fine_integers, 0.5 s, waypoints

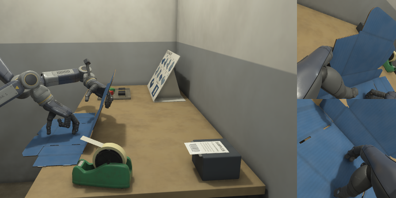R 503 -19 21, -9 -3 -100, 97 21 -10, 80, tips 15 -1 125, 24 94 125, 6 94 125, -10 40 66, -21 39 60. L 635 110 108, -17 -90 -40, -98 13 13, 71, tips 15 -4 124, 21 -89 126, 4 -91 125, -12 -91 122, -27 -92 108. Base. Camera 768 -1007 422, 8 96 -27, 100 -9 -1
50306,-1877,2136,-19367,-23999,1199,7959,1497,-81,12461,2420,9390,12486,634,9366,12485,-951,3991,6642,-2143,3929,5986,63502,11029,10837,14284,-15013,7888,7117,1466,-368,12401,2123,-8914,12574,446,-9057,12549,-1237,-9084,12159,-2744,-9223,10813,0,0,0

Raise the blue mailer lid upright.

49915,-1928,786,-19120,-23737,1695,8432,1504,-76,12464,2427,9396,12483,723,10332,12654,-951,3993,6656,-2110,3945,5908,67476,16585,7050,16725,-14281,6156,7092,1463,-368,12398,2123,-8913,12474,448,-9074,12551,-1242,-9036,12161,-2743,-9237,10837,19,0,2
